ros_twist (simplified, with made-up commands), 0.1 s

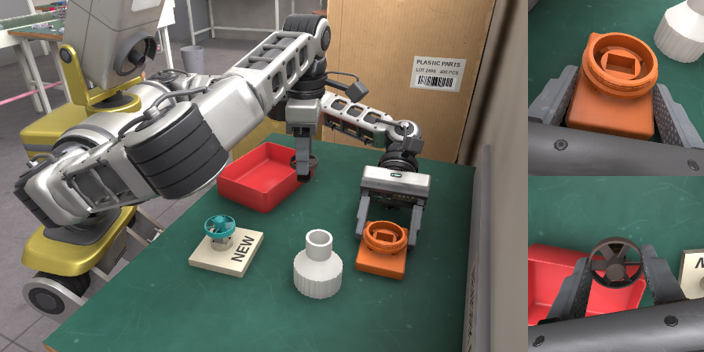R 417 -59 966, 0 0 -100, -3 -100 0, 48. L 557 -142 877, -19 -89 -42, -98 21 0, 71. Base. Camera 458 -662 1296, -16 84 -51, 99 16 -4

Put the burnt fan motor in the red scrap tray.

right_twist: {linear: {x: -0.183, y: 0.135, z: -0.009}, angular: {x: 0.00, y: 0.00, z: 0.00}}
right_gripper: {position: 0.036}
left_twist: {linear: {x: 0.000, y: 0.000, z: 0.000}, angular: {x: 0.00, y: 0.00, z: 0.00}}
left_gripper: {position: 0.057}
cmd_vel: {linear: {x: 0.000, y: 0.000}, angular: {z: 0.00}}
